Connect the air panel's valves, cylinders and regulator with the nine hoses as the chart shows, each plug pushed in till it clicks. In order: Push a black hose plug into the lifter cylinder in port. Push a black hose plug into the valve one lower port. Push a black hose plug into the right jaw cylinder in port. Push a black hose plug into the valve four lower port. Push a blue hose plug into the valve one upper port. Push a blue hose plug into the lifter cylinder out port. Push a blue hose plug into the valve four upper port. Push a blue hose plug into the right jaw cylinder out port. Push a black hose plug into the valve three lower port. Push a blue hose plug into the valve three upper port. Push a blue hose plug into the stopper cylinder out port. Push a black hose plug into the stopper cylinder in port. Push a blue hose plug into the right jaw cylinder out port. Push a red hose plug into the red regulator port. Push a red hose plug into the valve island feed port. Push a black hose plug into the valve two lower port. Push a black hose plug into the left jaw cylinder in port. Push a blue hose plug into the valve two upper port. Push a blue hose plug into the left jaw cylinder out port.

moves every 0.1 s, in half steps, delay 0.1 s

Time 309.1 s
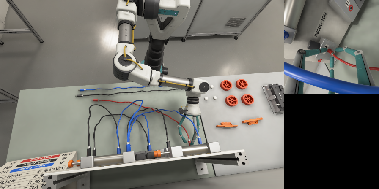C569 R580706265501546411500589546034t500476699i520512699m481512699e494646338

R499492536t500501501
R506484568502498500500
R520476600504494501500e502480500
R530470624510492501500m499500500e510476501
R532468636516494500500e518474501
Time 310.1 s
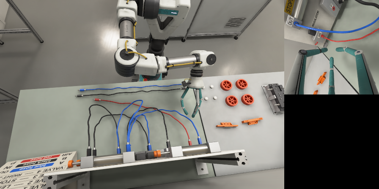C569 R581698306499564423503577564034t500477700i521512699m480512699e497634339

R401464584529544496500e475386521
R386466572525548496500e461380529
R378466561523550495500e446384534
R375468554523550495500e432406534
R372472548523550495500e418420536
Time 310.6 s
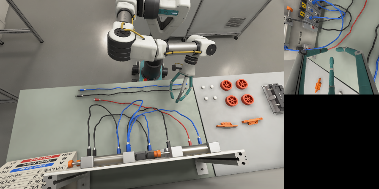C569 R557692321481576438526565571034t500477700i521512699m480512699e489612344

R369478541523550493500e400446534
R365482535522550491500
R362488528520548489500
R360494520518548489500
R357498511518548489500
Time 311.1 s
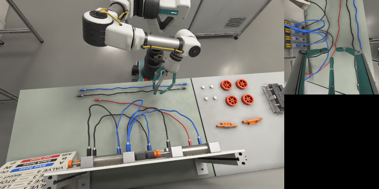C569 R529690329469585458553552567034t500477700i521512699m480512699e466607350

R356500505516550488500
R356502501514550488500
R357504497512550488500e360536572
R356506493510548487500e367538581
R356508491508548485500e375538591
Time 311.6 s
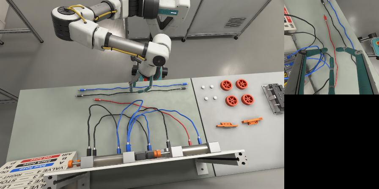C569 R500691330467592478578540549034t500477700i521512699m480512699e438613363

R356512487508548485500
R357516485507548483500
R357520483507546481500
R357524481505546481500
R361534481505544481500
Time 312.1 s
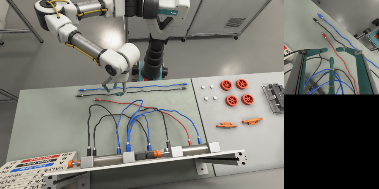C569 R471695328474596493594527522034t500477700i521512699m480512699e416623382

R369550481505542482500e439552584
R395562484502534486500e456542566
R432564492501520492500
R468550497
R490530501
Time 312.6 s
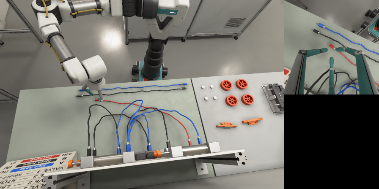C569 R452707325483598500598517503034t500477700i521512699m480512699e408631393

hold
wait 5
R502496500
hold
hold
hold
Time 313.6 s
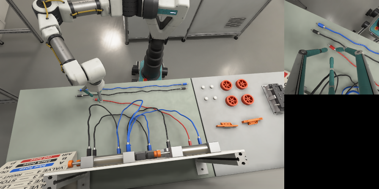C569 R451708325483598500598518503034t500477700i521512699m480512699e407632394

R504512503500506500500t500503500i498499500m502499500
R504528501500512500500t500504500i496498500m504498500
R504546501500516500500t500504499i494497499m505497499
R504556501500516500500t500516495i480489493m519489493
R504554503500512500500t500503499i497498499m503498499
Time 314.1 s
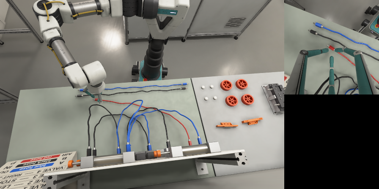C569 R452714325483598501598517496014t500486698i511507697m489507697e408634392

R504546503t500495502i505503502m495503502
R504534503
R504524503
R502516502
R502512502
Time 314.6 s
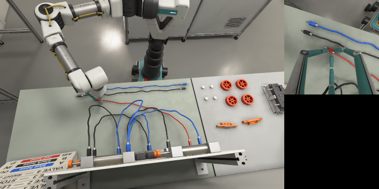C569 R452722325483598502598518493025t500481700i516509699m484510699e408636391

R500510502
R496510501
R494510501500500498500
R491510503
R491512503500500502500
